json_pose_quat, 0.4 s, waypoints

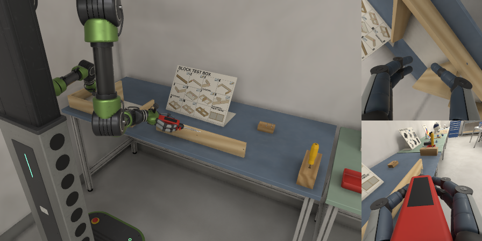R 412 -285 171, 36 -88 -30, -93 -37 -5, 35, tips 0 -26 144, 12 26 146, -12 26 146. L 506 245 166, 63 -24 -74, -41 71 -58, 36, tips 0 27 146, 12 -26 146, -12 -26 147. Base. Camera -629 -934 905, 74 44 -50, 51 -86 -1
{"right": {"position": [0.412, -0.285, 0.171], "rotation": [0.318, 0.658, -0.464, 0.501], "gripper": 0.035, "thumb": [0.000, -0.026, 0.144], "index": [0.012, 0.026, 0.146], "middle": [-0.012, 0.026, 0.146]}, "left": {"position": [0.506, 0.245, 0.166], "rotation": [0.280, -0.304, 0.881, -0.231], "gripper": 0.036, "thumb": [0.000, 0.027, 0.146], "index": [0.012, -0.026, 0.146], "middle": [-0.012, -0.026, 0.147]}, "base": [0.000, 0.000, 0.000]}

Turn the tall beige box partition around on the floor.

{"right": {"rotation": [0.316, 0.658, -0.463, 0.503], "gripper": 0.020, "thumb": [0.000, 0.014, 0.123], "index": [0.012, -0.008, 0.132], "middle": [-0.012, -0.008, 0.133]}, "left": {"position": [0.475, 0.297, 0.146], "rotation": [0.128, -0.108, 0.980, -0.103], "gripper": 0.035, "thumb": [0.000, 0.027, 0.145], "middle": [-0.012, -0.025, 0.146]}}
